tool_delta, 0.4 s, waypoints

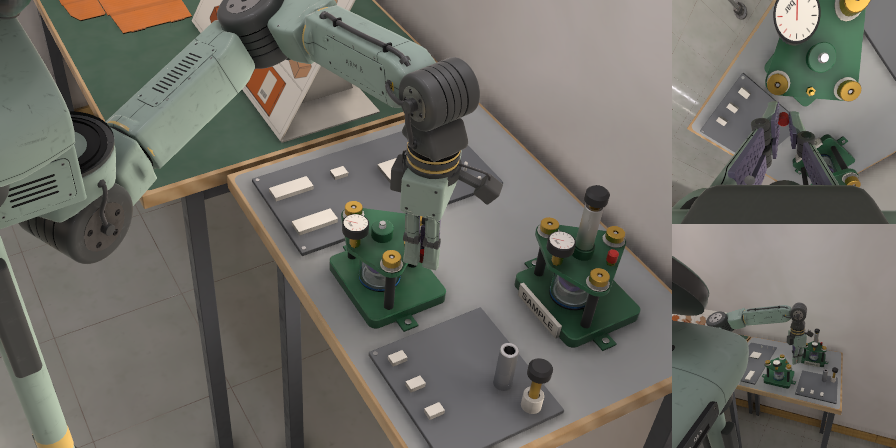R 122 874 864, 1 100 -1, 35 0 94, 11. Base. Camera 1005, 1 69 72, 100 -1 0

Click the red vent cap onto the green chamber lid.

R529536495500501504495 B500500500
